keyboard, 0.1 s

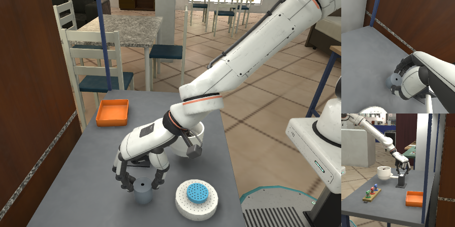R -60 503 424, 1 100 0, -100 1 5, 42, tips 21 35 176, 34 99 178, 8 98 177, -15 61 80, -31 59 72. Base. Camera 563, 1 55 84, 100 -3 0

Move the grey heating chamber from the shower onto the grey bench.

> f1 x15
